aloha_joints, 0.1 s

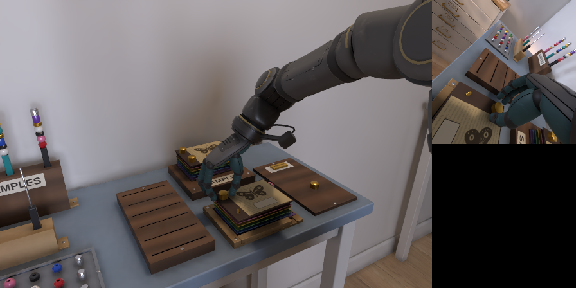R joints 41 29 28 92 27 62 -99, 497 -35 61, 0 0 -100, 35 94 0, 25, tips 12 21 105, 20 58 105, 6 58 105. Torso joints 425. Base. Camera 48 268 399, 77 -50 -40, -55 -84 -2
[0.712, 0.499, 0.494, 1.613, 0.473, 1.074, -1.721, 0.31, 0.012, 0.021, 0.105, 0.020, 0.058, 0.105, 0.006, 0.058, 0.105, 0.425, 0.000, 0.000, 0.000]

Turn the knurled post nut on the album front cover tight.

[0.619, 0.734, 0.532, 1.271, 0.244, 1.473, -2.008, 0.28, 0.012, 0.024, 0.105, 0.020, 0.055, 0.105, 0.006, 0.056, 0.105, 0.425, 0.000, 0.000, 0.000]
